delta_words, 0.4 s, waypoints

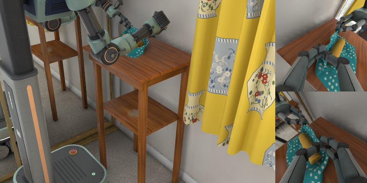R 53 588 1589, -23 55 80, 96 28 9, 0, tips 0 -1 145, 12 7 147, -12 0 147. L -48 591 1712, 74 55 -39, -27 -28 -92, 0, tips 0 4 144, 12 5 144, -12 -4 148. Base. Camera 1569, 0 51 86, 100 -1 0

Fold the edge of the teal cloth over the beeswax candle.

R left 14 up 5 near 15 tipaway 18 ccw 15 tipright 15t500520487i500481490m500484491 L left 15 up 5 near 10 tipaway 11 cw 15 tipright 21t500477486i500514491m500524487 B500500500
